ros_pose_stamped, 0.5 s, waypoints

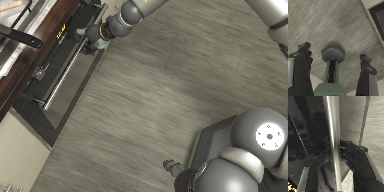R 596 -666 693, 50 -43 -75, -54 52 -66, 12, tips 0 -16 145, 23 14 146, 0 14 146, -23 14 146. L 560 -22 999, 0 0 -100, 0 -100 0, 126, tips 0 76 145, 23 -74 147, 0 -74 147, -23 -74 147. Camera 692 -46 1578, -23 -34 -91, -91 40 8
right_pose: {position: {x: 0.5958, y: -0.6661, z: 0.6931}, orientation: {x: -0.370, y: 0.859, z: -0.320, w: 0.155}}
right_gripper: {position: 0.0121}
right_thumb: {thumb_x: 0.0000, thumb_y: -0.0162, thumb_z: 0.1446}
right_index: {index_x: 0.0230, index_y: 0.0136, index_z: 0.1464}
right_middle: {middle_x: 0.0000, middle_y: 0.0136, middle_z: 0.1464}
right_ring: {ring_x: -0.0230, ring_y: 0.0136, ring_z: 0.1464}
left_pose: {position: {x: 0.5599, y: -0.0220, z: 0.9986}, orientation: {x: -1.000, y: 0.000, z: 0.001, w: 0.001}}
left_gripper: {position: 0.1261}
left_thumb: {thumb_x: 0.0000, thumb_y: 0.0757, thumb_z: 0.1449}
left_index: {index_x: 0.0230, index_y: -0.0741, index_z: 0.1465}
left_middle: {middle_x: 0.0000, middle_y: -0.0741, middle_z: 0.1465}
left_ring: {ring_x: -0.0230, ring_y: -0.0741, ring_z: 0.1465}

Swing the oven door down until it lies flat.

right_pose: {position: {x: 0.5957, y: -0.6661, z: 0.6930}, orientation: {x: -0.370, y: 0.859, z: -0.320, w: 0.155}}
right_gripper: {position: 0.0000}
right_thumb: {thumb_x: 0.0000, thumb_y: -0.0090, thumb_z: 0.1446}
right_index: {index_x: 0.0230, index_y: 0.0052, index_z: 0.1464}
right_middle: {middle_x: 0.0000, middle_y: 0.0052, middle_z: 0.1464}
right_ring: {ring_x: -0.0230, ring_y: 0.0052, ring_z: 0.1464}
left_pose: {position: {x: 0.5599, y: -0.0221, z: 0.9984}, orientation: {x: -1.000, y: 0.000, z: 0.001, w: 0.001}}
